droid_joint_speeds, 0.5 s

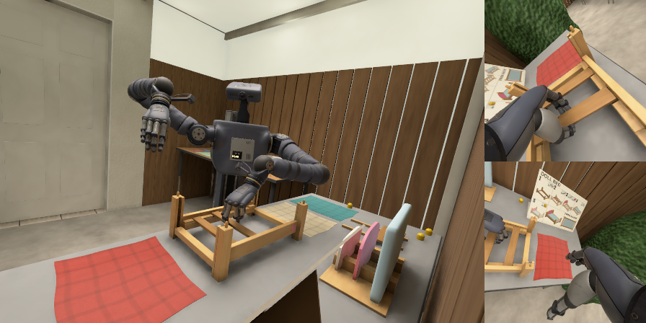R joints 11 120 5 121 104 -57 35, 443 -360 293, 0 0 -100, 100 0 0, 96, tips 15 -12 123, 21 106 124, 4 106 125, -13 107 122, -28 104 102. L joints 74 13 -78 91 63 -63 19, 525 -107 69, 0 0 -100, -53 85 0, 25, tips 15 -25 125, 23 -65 125, 6 -66 124, -10 -43 56, -22 -42 51. Torso joints 596. Base. Camera 1195 -282 390, -95 26 -16, 24 96 13

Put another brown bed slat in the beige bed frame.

[0.00, 0.00, 0.00, 0.00, 0.00, 0.00, 0.00, 0.00, 0.000, 0.000, 0.000, 0.000, 0.000, 0.000, 0.000, 0.000, 0.000, 0.000, 0.000, 0.000, 0.000, 0.000, 0.000, -0.02, 0.00, -0.01, -0.01, -0.01, 0.02, 0.00, 0.70, -0.003, 0.035, 0.007, 0.001, -0.022, 0.006, 0.000, -0.014, 0.003, 0.000, 0.000, 0.000, 0.000, 0.000, 0.000, 0.000, 0.000, 0.000, 0.000]
